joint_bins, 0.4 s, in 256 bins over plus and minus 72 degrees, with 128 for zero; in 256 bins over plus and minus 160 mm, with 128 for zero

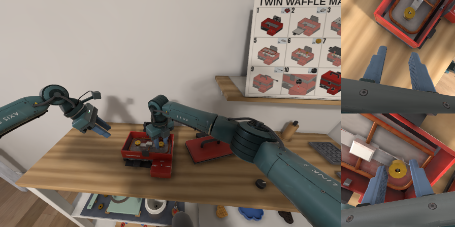R joints 76 -6 -82 56 -107 90 19, 510 78 69, 1 0 -100, 68 -73 0, 35. L joints 62 68 -58 99 -80 75 -41, 485 296 157, 19 -45 -87, -92 -39 0, 36. Torso joints 438. Base. Head 4 36. Camera 117 6 522, 81 6 -58, 7 -100 0

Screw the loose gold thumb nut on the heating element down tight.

129 128 125 128 132 126 39 82 128 128 128 128 128 128 128 83 129 128 128 128 128 128
